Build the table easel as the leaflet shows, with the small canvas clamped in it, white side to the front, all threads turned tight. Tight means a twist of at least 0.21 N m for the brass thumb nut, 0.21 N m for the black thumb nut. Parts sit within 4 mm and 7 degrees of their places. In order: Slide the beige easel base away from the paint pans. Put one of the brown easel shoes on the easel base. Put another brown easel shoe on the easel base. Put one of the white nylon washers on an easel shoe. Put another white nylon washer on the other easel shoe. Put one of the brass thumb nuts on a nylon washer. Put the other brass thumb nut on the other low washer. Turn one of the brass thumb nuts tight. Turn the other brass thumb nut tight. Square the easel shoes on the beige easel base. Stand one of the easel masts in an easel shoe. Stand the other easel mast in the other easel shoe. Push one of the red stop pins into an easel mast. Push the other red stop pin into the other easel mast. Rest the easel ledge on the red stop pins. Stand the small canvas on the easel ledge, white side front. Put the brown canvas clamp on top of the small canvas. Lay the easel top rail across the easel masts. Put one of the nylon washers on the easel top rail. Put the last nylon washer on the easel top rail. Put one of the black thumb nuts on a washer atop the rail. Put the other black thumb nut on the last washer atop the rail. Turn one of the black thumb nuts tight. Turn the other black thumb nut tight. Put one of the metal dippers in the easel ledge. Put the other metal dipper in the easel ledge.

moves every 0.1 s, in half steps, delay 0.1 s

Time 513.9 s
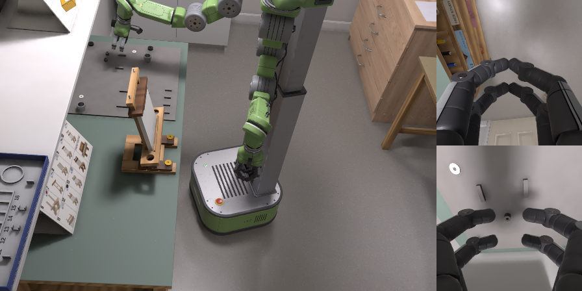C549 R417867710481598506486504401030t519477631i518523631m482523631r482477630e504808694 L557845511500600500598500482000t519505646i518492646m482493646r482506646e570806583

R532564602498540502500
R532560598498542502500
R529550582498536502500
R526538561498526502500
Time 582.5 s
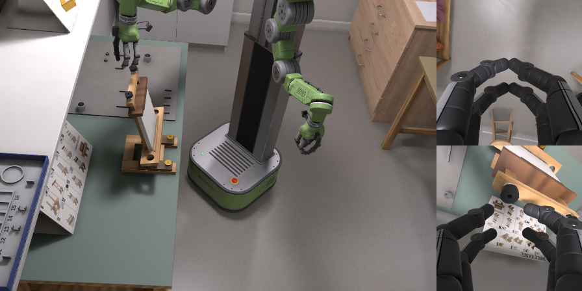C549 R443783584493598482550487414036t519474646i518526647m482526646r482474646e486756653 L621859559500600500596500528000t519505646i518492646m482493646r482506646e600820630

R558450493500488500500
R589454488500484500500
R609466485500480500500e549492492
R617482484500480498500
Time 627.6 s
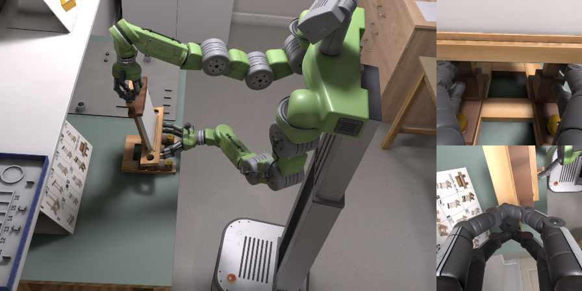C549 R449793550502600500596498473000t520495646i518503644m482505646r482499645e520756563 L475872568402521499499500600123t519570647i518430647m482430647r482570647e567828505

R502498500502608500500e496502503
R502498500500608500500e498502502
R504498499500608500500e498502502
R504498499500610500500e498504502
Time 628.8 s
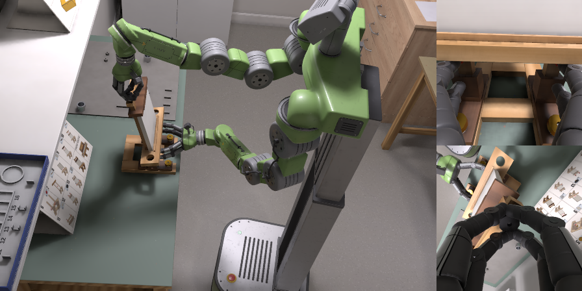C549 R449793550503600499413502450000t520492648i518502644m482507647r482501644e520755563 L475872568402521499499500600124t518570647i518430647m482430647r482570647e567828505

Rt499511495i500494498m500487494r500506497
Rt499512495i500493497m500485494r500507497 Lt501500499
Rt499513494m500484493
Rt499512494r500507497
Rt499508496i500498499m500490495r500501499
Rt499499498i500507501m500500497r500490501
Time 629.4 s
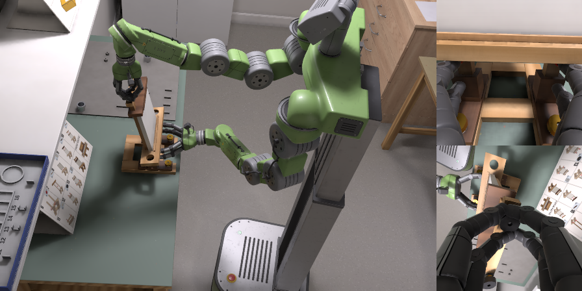C549 R449793550502600500405502468000t519492648i518502644m482509647r482502644e520756563 L475872568402521499499500600124t519570646i518430647m482430647r482570647e567828505

Rt499492499i500514503m500506499r500483503
Ri500516503m500508500r500481503
Ri500518504m500509501r500479504
Rt500498500i500512502m500504501r500482503 Lt499500501
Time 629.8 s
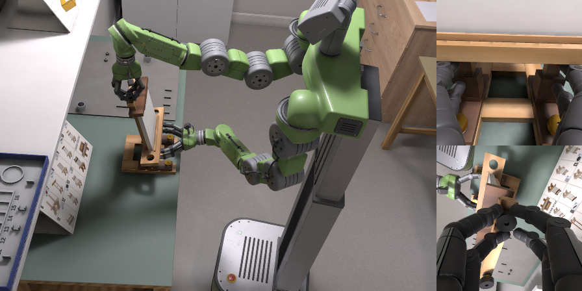C549 R449793550502600500405502468012t518484647i518512646m482514646r482489645e520756563 L475872568402521499499500600124t519570646i518430647m482430647r482570647e567828505

Ri500503501m500501500r500494501
Ri500499500r500501500
Ri500497500r500505500
hold
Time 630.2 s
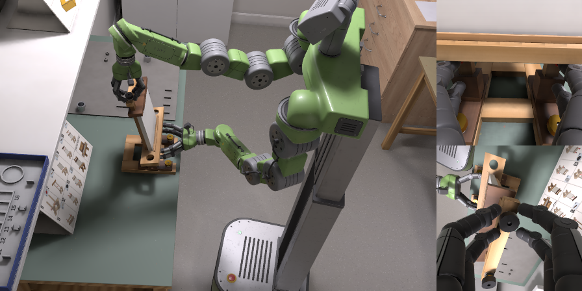C549 R449793550502600500405502468019t518483647i518518647m482517647r482480647e520756563 L475872568402521499499500600124t518570647i518430647m482430647r482570647e567828505

Lt500499500
hold
hold
R504500499498462500500 Lt501500500
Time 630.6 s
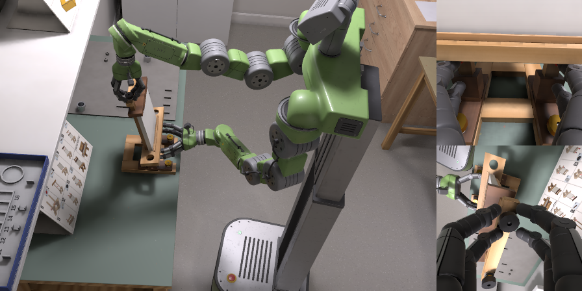C549 R449793550502600500405502468017t519483647i518517647m482517647r482483647e520756563 L475872568402521499499500600124t518570647i518430647m482430647r482570647e567828505

R504500499498424500500
R504498499498406500500
R504498499498410502500
R504498499498444502500
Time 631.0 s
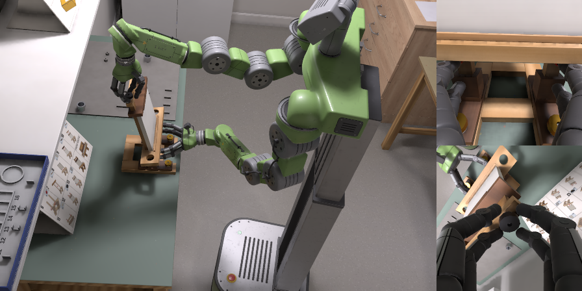C549 R449793550502600499434501425017t519483647i518517647m482517647r482483647e520754563 L475872568402521499499500600124t519570647i518430647m482430647r482570647e567828505

R504500499500478500500
hold
Rt500504500i500496500m500497500r500504500
Rt500506500i500494500m500495500r500506500
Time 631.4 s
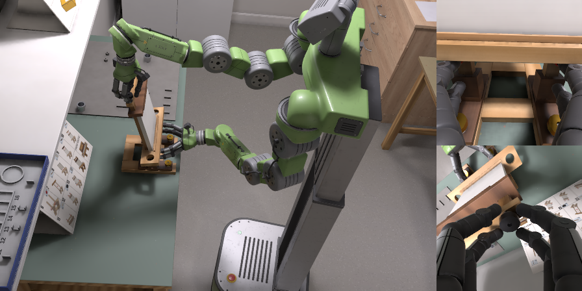C549 R449793550502600499448500415017t519483647i518517647m482517647r482483647e521752563 L475872568402521499499500600124t519570647i518430647m482430647r482570647e567828505

Rm500495500 Lt499499500
Rt500506500i500494500m500495500r500506500
Rt500506500i500494500m500495500r500506500 Lt499499499
Rt500501500i500494500m500495500r500506500
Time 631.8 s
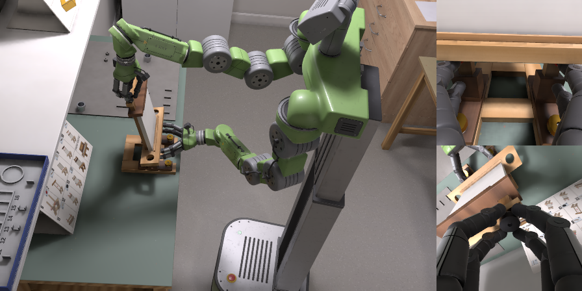C549 R449793550502600499448500415005t519490647i518510647m482512647r482490647e521752563 L475872568402521499499500600123t518570647i518430647m482430647r482570647e567828505

Rt500504498i500495498m500496498r500504498
Rt500509496i500488494m500488495r500512494 Lt500501501
Rt500513494i500484491m500484492r500517491
Rr500516492
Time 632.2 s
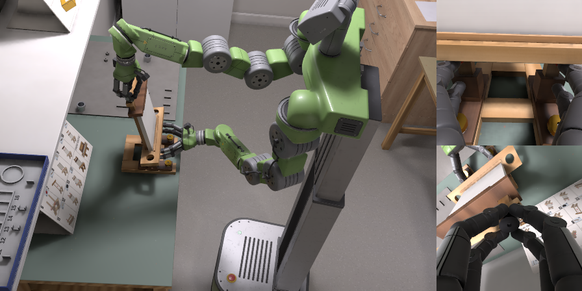C549 R449794550502600499447500415000t519494646i518507646m482508646r482493646e521752563 L475872568402521499499500600124t518570646i518430647m482430647r482570647e567828505

Rt499510494i500483491m500485492r500517491 Lt501500500
Rt499511494i500481490m500484491r500519490
Rt499512493i500479488m500482490r500521488 Li500500501
hold
Rt499513493i500478488r500522488
R504494499
hold
Li500500499
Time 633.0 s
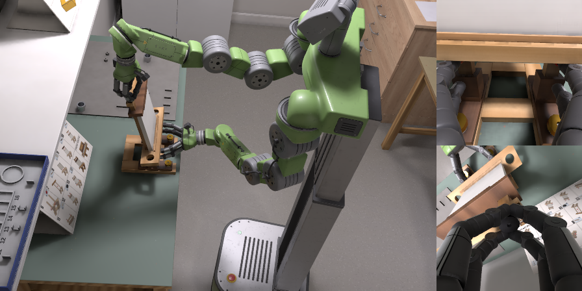C549 R449794550502600499447500415000t519496645i518507646m482505645r482494646e521753563 L475872568402521499499500600124t519570647i518430647m482430647r482570647e567828505

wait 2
R504494499500542500500
R504494501502586500500 Li500501500
R502496502502606500500i500481489
R502496500502600500500t499511495e494508499
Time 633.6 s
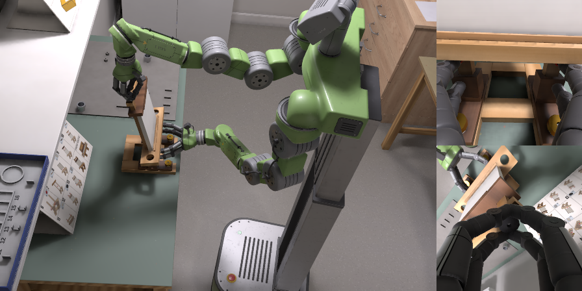C549 R449793550502600499425501434000t519497644i518503645m482504644r482498645e520754563 L475872568402521499499500600124t519570647i518430646m482430647r482570647e567828505

R504496499502566500500m500481490 Lt499500500
Rt499514493r500515491
hold
Ri500483490
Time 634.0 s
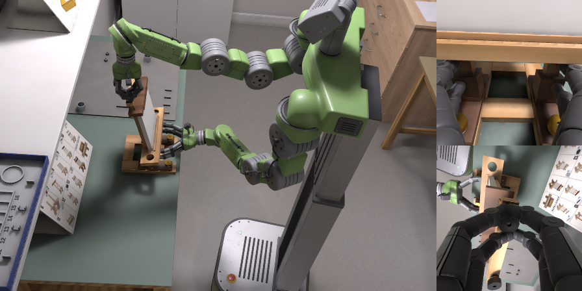C549 R449793550502600499403502477000t519493646i518502644m482508646r482500643e520756563 L475872568402521499499500600124t518570647i518430646m482430647r482570647e567828505

Rt500516492
Rm500477488
Li500500501
Rt499516492 Lt501500500
R504498499500506500500
R504498499502526500500e498496500
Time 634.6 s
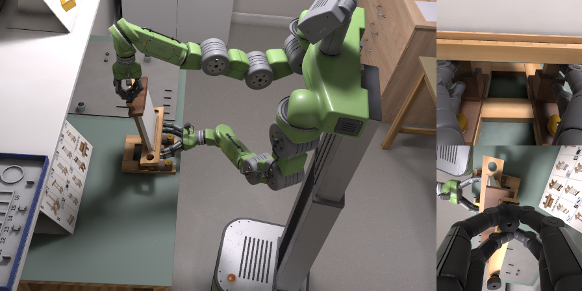C549 R449793550502600499403502476000t519493646i518502644m482509647r482500644e520756563 L475872568402521499499500600124t518570647i518430647m482430647r482570647e567828505

R502498500502548500500 Li500501500
R504498499502558500500e498498500 Le498500502
R504496499502558500500
R504496499500536500500
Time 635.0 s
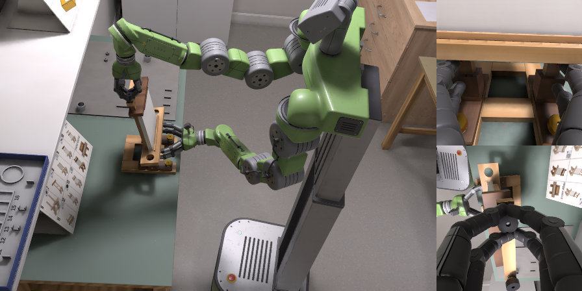C549 R449793550502600499400502509000t519494646i518502644m482509647r482500644e520755563 L475872568402521499499500600124t519570647i518430647m482430647r482570647e567827505

R504496499500514502500t499514493i500486492m500478489r500513493 Lt500499500
R504496499t499516492i500484491m500476487r500515491
hold
Lt499499500
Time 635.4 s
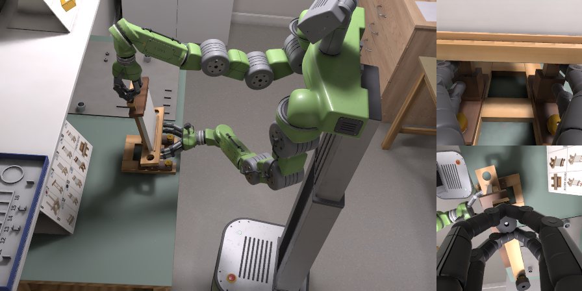C549 R449793550502600499402502520000t519493646i518501644m482510647r482500643e520756563 L475872568402521499499500600124t519570646i518430647m482430647r482570647e567828505

hold
R504496499500514500500
R504496499500538500500e498492500 Li500502500e498502502
R504496499502554500500 Lt500500501
